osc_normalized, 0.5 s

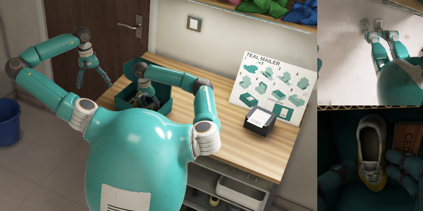R 455 61 928, 10 -19 -98, 35 93 -14, 38, tips 0 -27 146, 12 28 147, -12 29 146. L 322 294 1113, -11 -23 -97, -1 -97 24, 126, tips 0 75 145, 12 -74 147, -12 -74 147. Base. Camera -1092 -248 2261, 76 13 -64, 22 -97 6

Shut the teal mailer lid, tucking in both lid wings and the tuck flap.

[-0.091, 0.027, 0.462, -0.036, -0.185, 0.006, -0.20, 0.000, -0.106, 0.000, 0.000, 0.095, 0.000, 0.000, 0.092, 0.000, 0.000, 0.000, 0.000, 0.000, 0.005, -0.005, -1.00, 0.000, 0.000, 0.000, 0.000, 0.000, 0.000, 0.000, 0.000, 0.000, 0.000, 0.000, 0.000]
